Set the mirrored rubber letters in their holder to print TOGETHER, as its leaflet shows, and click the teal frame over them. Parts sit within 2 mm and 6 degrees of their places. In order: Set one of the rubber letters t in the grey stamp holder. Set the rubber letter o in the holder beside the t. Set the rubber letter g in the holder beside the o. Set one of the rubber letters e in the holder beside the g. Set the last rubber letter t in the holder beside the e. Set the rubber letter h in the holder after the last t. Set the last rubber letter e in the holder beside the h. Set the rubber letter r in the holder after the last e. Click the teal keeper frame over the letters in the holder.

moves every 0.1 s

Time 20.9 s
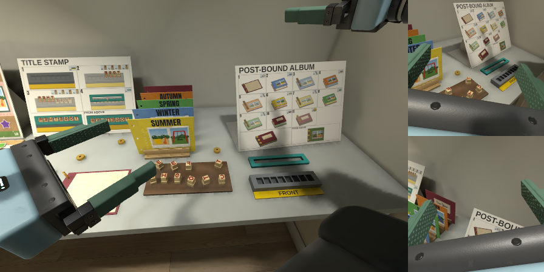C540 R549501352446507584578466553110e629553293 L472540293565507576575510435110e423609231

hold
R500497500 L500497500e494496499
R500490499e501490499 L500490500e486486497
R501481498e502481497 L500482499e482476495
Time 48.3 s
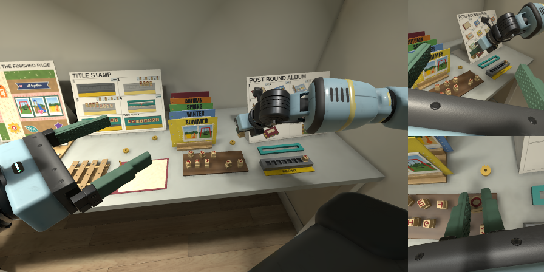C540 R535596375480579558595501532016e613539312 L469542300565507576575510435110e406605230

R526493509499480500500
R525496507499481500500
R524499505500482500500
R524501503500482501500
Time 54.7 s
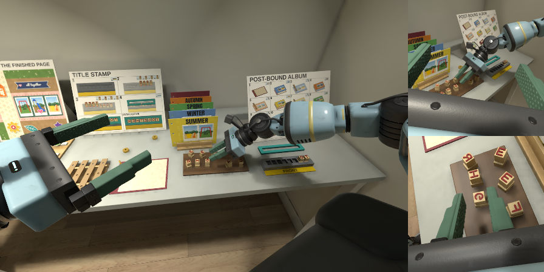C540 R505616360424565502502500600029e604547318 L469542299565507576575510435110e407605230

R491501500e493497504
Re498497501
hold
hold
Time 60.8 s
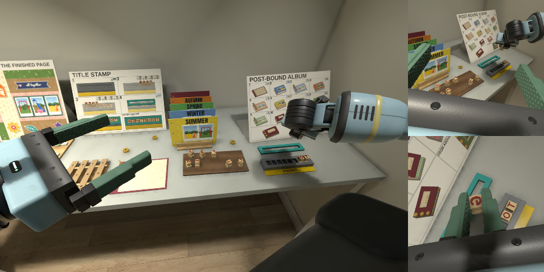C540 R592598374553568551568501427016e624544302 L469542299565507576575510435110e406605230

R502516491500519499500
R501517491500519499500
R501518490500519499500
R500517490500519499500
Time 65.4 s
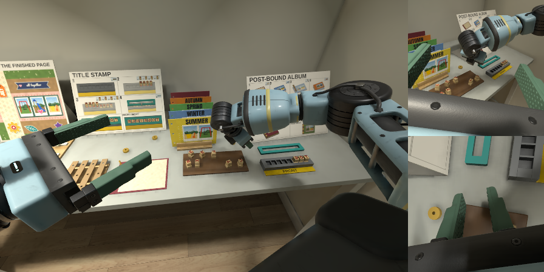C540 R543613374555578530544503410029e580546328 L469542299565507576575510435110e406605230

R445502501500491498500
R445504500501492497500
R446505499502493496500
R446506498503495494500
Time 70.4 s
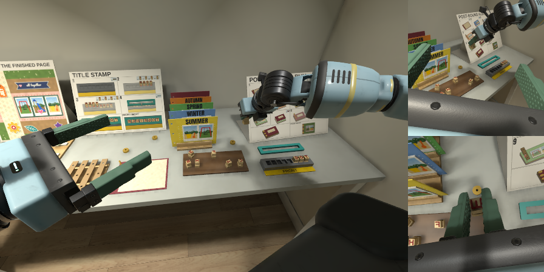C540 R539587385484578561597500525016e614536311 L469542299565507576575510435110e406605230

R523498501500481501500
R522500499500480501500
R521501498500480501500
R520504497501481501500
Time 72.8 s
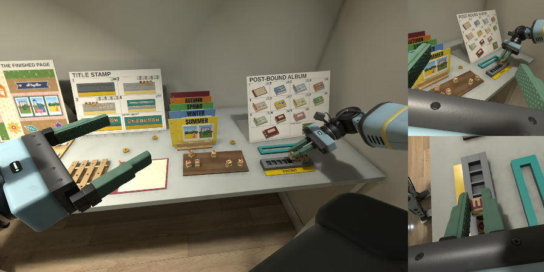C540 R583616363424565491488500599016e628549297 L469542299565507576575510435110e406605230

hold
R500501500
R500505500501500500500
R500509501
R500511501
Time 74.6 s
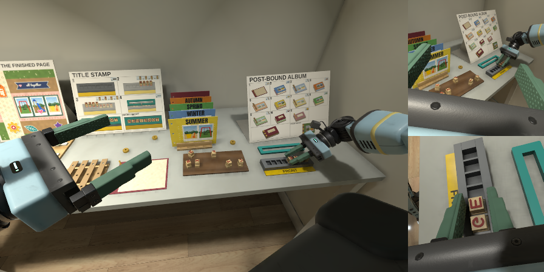C540 R583624363423564491488499599029e625551301 L469542299565507576575510435110e406605230

R500495499
R500488500
R500481500501501499500
R500476500
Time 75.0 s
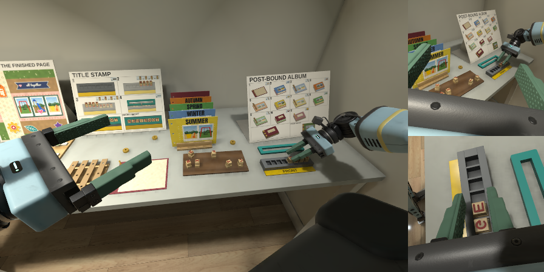C540 R583620363424564492489499599029e627550298 L469542299565507576575510435110e406605230

R498477499500504498500
R494481499499508497500
R490485498499512496500
R486486498499515495500
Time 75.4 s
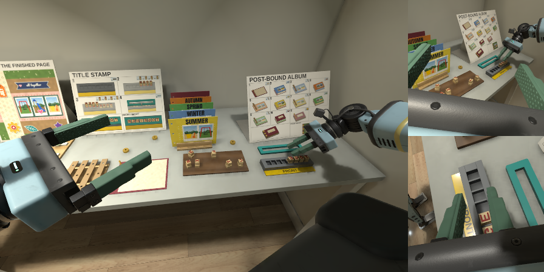C540 R581612363426567500500500600029e632549290 L469542299565507576575510435110e406605230

R481486498499517495500
R475486497499518495500
R472487497499517495500
R471490498499517496500
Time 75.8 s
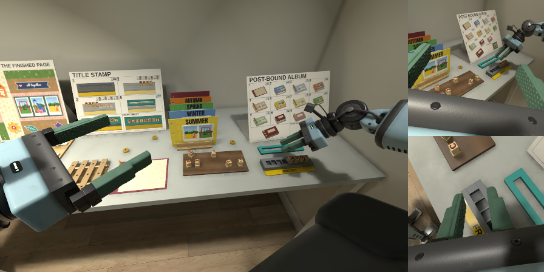C540 R571606362434573517525500597029e636549283 L469542299565507576575510435110e406605230

R471493498499516497500
R472495499499515498500
R473498500498515498500
R474501500498514498500
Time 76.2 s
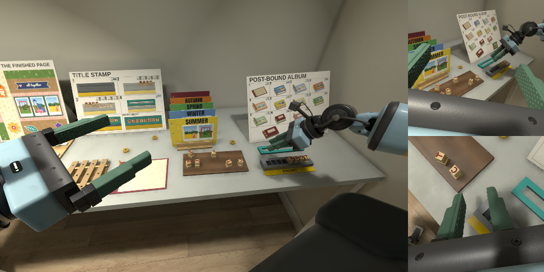C540 R557603361443576531548501587029e636548284 L469542299565507576575510435110e406605230

R475502500498514498500
R477503500498514498500
R477505501499513498500
R476507501499513499500
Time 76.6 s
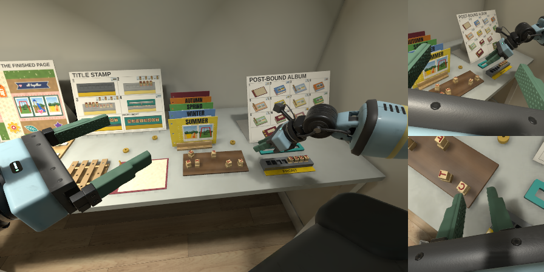C540 R548605361451578539562501578029e632548290 L469542299565507576575510435110e406605230

R476508500498514499500
R475509499499515499500
R474511498499515500500e481499526
R473514497499515500500
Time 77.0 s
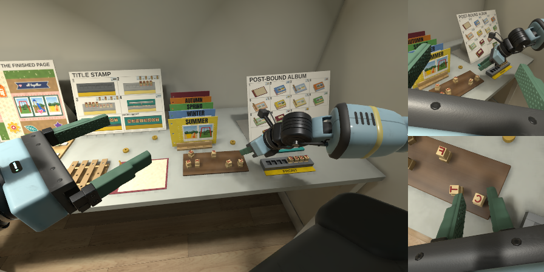C540 R537609360461580546577501563029e625548300 L469542299565507576575510435110e406605230

R474513497500515499500
R475515496500514499500
R479512497501512500500
R485509497501509500500
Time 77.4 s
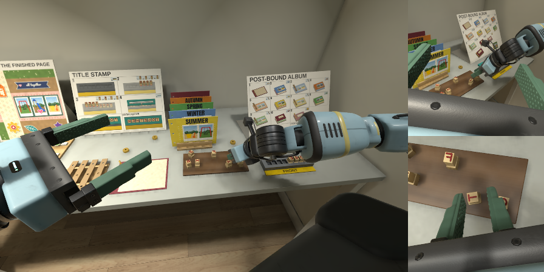C540 R526614359472580553588500547029e614549311 L469542299565507576575510435110e407605230

R491505497500505500500
hold
R500501500
hold
hold
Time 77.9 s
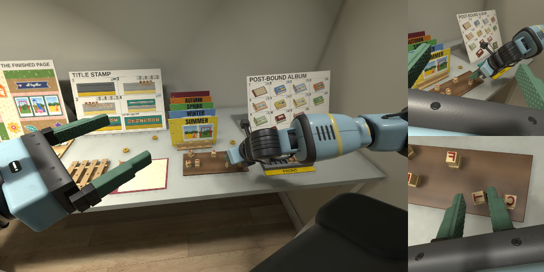C540 R524616358474580554590500543029e611550314 L469542299565507576575510435110e406605230

hold
R499506503
R498512505
R498516505
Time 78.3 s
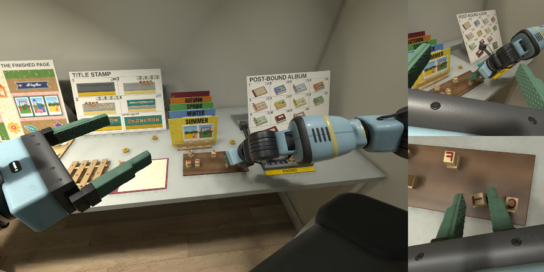C540 R523618359474580554590500543029e610551314 L469542299565507576575510435110e406605230

R498517503
R499514501
R500510500
hold
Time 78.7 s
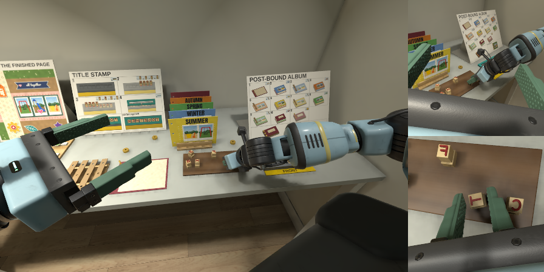C540 R523625360474580554590500543029e608554315 L469542299565507576575510435110e406605230

hold
R500500500
R500500500500500500481
hold
hold
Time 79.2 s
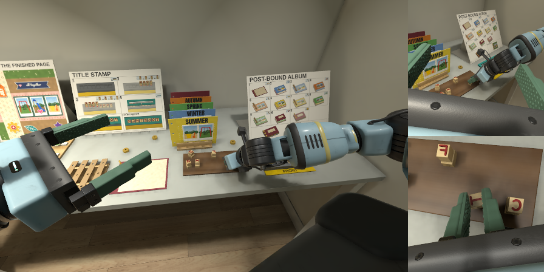C540 R523625360474580554590500543016e608554315 L469542299565507576575510435110e406605230

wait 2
R500500500500500500493
R500496500
R500489500
R500482500e503490499
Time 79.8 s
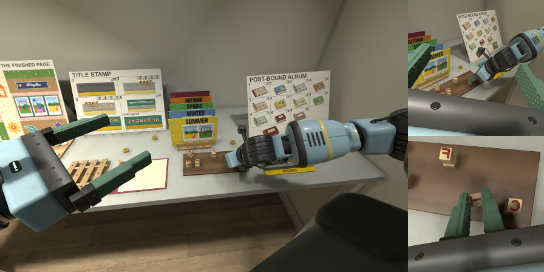C540 R523622360474580554590500543016e609553315 L469542299565507576575510435110e406605230

R500477500500501500500
R502479500500504500500
R505486501500507500500
R509492502500511500500
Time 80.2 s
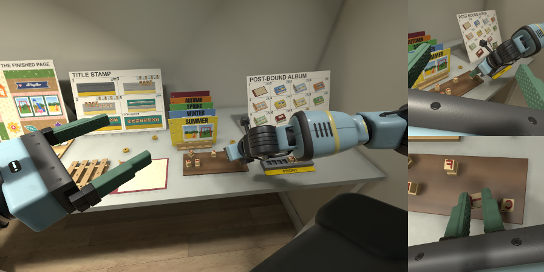C540 R524614360478580556593500536016e610550315 L469542299565507576575510435110e406605230

R512494503500515500500
R514494503500517500500
R517495503501518500500
R521495504501519500500
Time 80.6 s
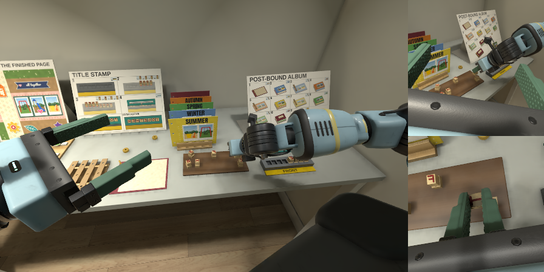C540 R531612362493579560599500511016e609550315 L469542299565507576575510435110e407605230

R524495504500519500500e502496499
R527496504500519500500
R529496504501518500500
R530498503500518500500
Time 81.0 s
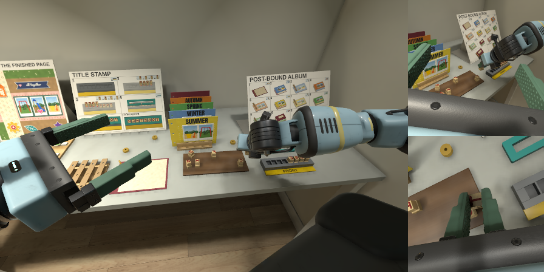C540 R543610363510579560599501483016e611549314 L469542299565507576575510435110e407605230

R530498503500519500500
R530499503500519500500
R530500503500519500500
R529501503500519500500
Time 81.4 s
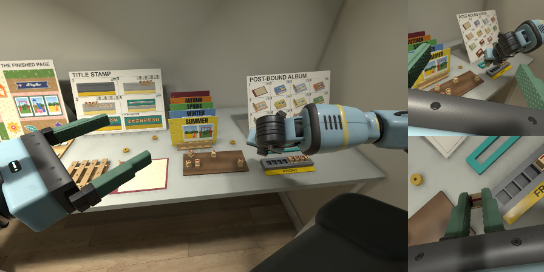C540 R554609364524579556591501460016e614549311 L469542299565507576575510435110e406605230

R528503502500519500500
R527504502500518500500
R525504502500518500500e501499499
R524505501499519501500e500497500
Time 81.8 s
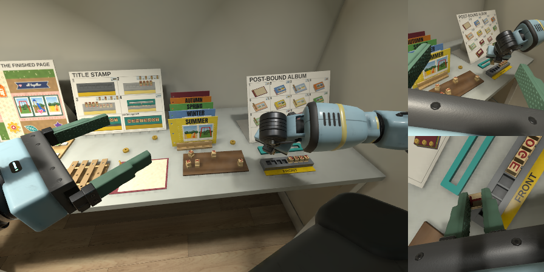C540 R567611366540580546574501433016e615550311 L469542299565507576575510435110e406605230

R523506501499519501500
R521507500500518501500
R519506500500518501500
R517505499500519500500
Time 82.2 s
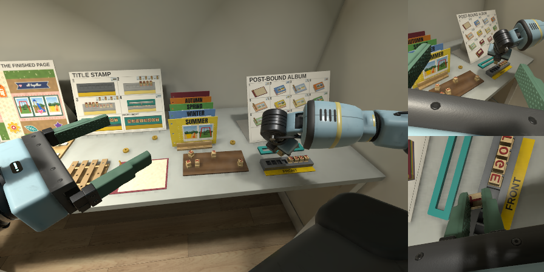C540 R576614366549581533553502415016e615550311 L469542299565507576575510435110e406605230

R513505498499519500500
R510505497499518500500
R508503497500518499500
R505502497500517499500
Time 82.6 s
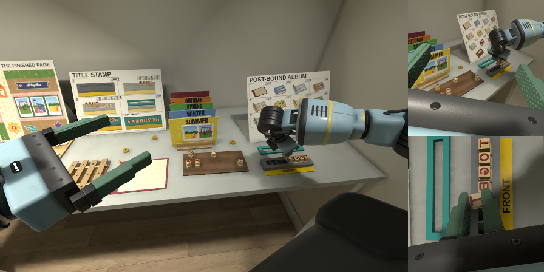C540 R581616365557580517527501404016e612551313 L469542299565507576575510435110e406605230

R503501496499514499500
R502501496499511499500
R500500497499508499500
R500500499500505500500
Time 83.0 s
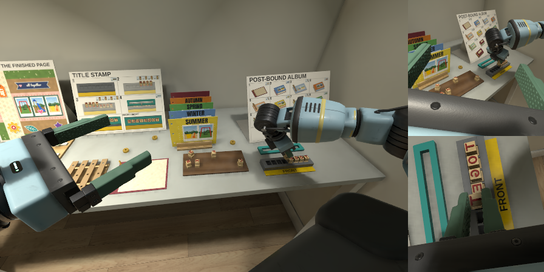C540 R581616363560580507512500401016e609552315 L469542299565507576575510435110e406605230

R500500500500502500500
hold
hold
R500505499
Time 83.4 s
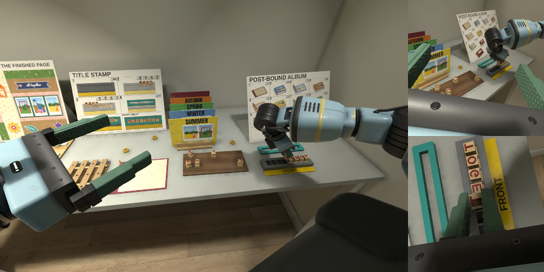C540 R581616363560580507511500401016e609552315 L469542299565507576575510435110e406605230

R499510498
R499512499
R500511500501499500500e499499501
R500510500
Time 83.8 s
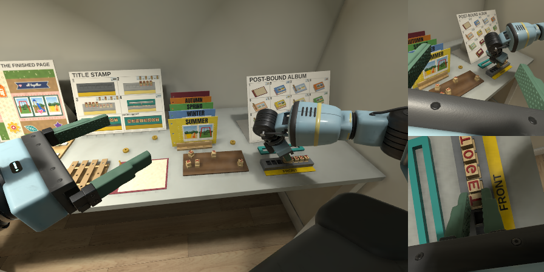C540 R581621363560580508512500401016e608553315 L469542299565507576575510435110e406605230

R500509500
R500509500
R500509500
hold
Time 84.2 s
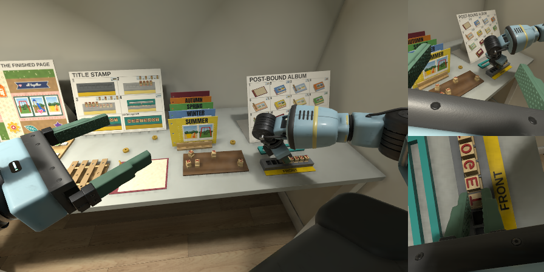C540 R581624363560579508512501401016e607554316 L469542299565507576575510435110e406605230

hold
hold
R500503500499500501513
hold
hold
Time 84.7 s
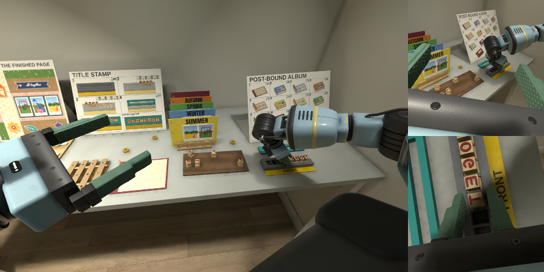C540 R581625363560580507512500401029e607554316 L469542299565507576575510435110e407605230

R500499500
R500498500
R500492500
R500484500
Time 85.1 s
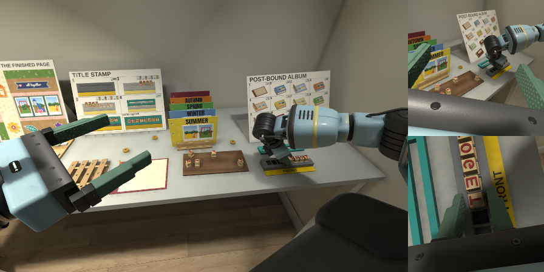C540 R581624363560580507512500401029e607554316 L469542299565507576575510435110e406605230

R500479500
R500478500500499500500
R500485502501496500500
R500494504501492500500
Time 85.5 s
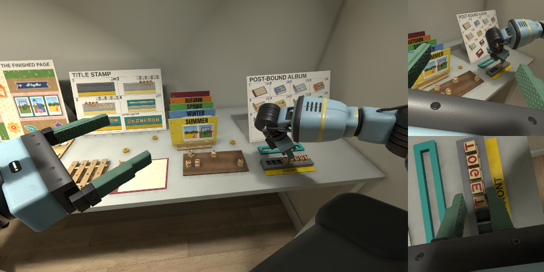C540 R581615363559580509515501401029e610551314 L469542299565507576575510435110e407605230

R500499506500487499500
R499501507500484499500
R498501509501483500500
R498501510501482500500
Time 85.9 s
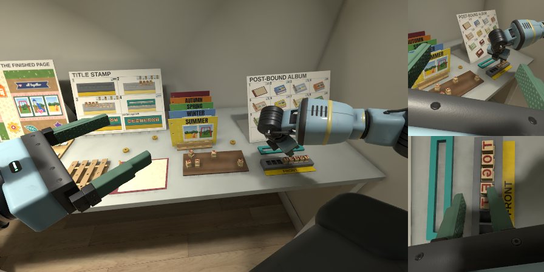C540 R581615366556580523536501407029e612551313 L469542299565507576575510435110e407605230

R497501510501481500500
R496501510501481500500
R495499511500481500500
R494497512500481500500
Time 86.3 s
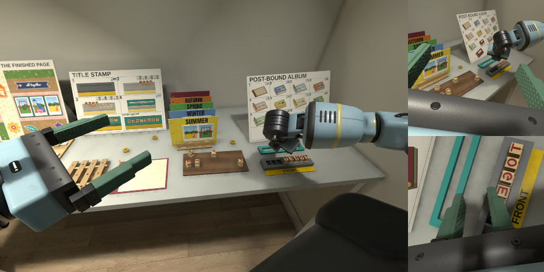C540 R579615371548579538561502421029e616551310 L469542299565507576575510435110e406605230

R493496513501481500500
R491495513501481500500
R490494513501481500500e504496496
R488493513501481500500e503494497
